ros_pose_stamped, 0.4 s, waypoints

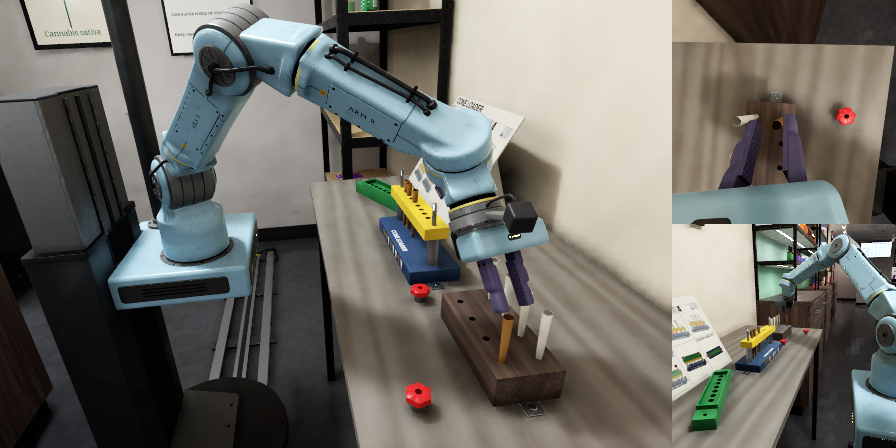R 529 -519 142, 14 -56 -82, -97 -25 1, 25. Base. Camera 295 -897 428, 10 91 -40, 99 -12 -4
pose: {position: {x: 0.5286, y: -0.5191, z: 0.1420}, orientation: {x: 0.754, y: -0.584, z: 0.235, w: 0.187}}
gripper: {position: 0.0251}
base: {forward: 0.0000, left: 0.0000, turn_left: 0.000}

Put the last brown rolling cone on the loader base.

pose: {position: {x: 0.5347, y: -0.5173, z: 0.1142}, orientation: {x: 0.754, y: -0.584, z: 0.235, w: 0.187}}
base: {forward: 0.0000, left: 0.0002, turn_left: 0.000}
